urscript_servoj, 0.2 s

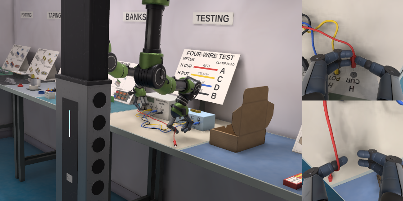R joints -11 -10 94 16 -112 29, 343 -148 32, 13 -2 -99, 95 -27 13, 21, tips 0 -20 129, 12 18 131, -12 18 131. L joints 8 6 76 -32 -76 -97, 497 317 30, 0 -15 -99, 9 99 -14, 5, tips 0 13 127, 12 -9 130, -12 -9 130. Torso joints 821. Base. Camera -957 -1302 528, 68 71 -19, 73 -68 5
servoj([-0.1884, -0.1829, 1.6465, 0.2794, -1.9585, 0.4997]) # right
rq_move(213) # right
set_thumb([0.000, -0.020, 0.129]) # right
set_index([0.012, 0.018, 0.131]) # right
set_middle([-0.012, 0.018, 0.131]) # right
servoj([0.1438, 0.1059, 1.3352, -0.5511, -1.3211, -1.6925]) # left
rq_move(245) # left
set_thumb([0.000, 0.013, 0.127]) # left
set_index([0.012, -0.009, 0.130]) # left
set_middle([-0.012, -0.009, 0.130]) # left
set_torso([0.821])
set_base([0.000, 0.000, 0.0000])

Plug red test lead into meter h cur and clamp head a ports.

servoj([-0.0936, -0.2575, 1.7161, 0.3972, -1.9210, 0.7113]) # right
rq_move(214) # right
set_thumb([0.000, -0.020, 0.130]) # right
set_middle([-0.012, 0.019, 0.131]) # right
servoj([0.1440, 0.1070, 1.3335, -0.5513, -1.3200, -1.6934]) # left
rq_move(255) # left
set_thumb([0.000, 0.004, 0.122]) # left
set_index([0.012, 0.001, 0.125]) # left
set_middle([-0.012, -0.001, 0.125]) # left
set_base([0.000, 0.000, -0.0002])
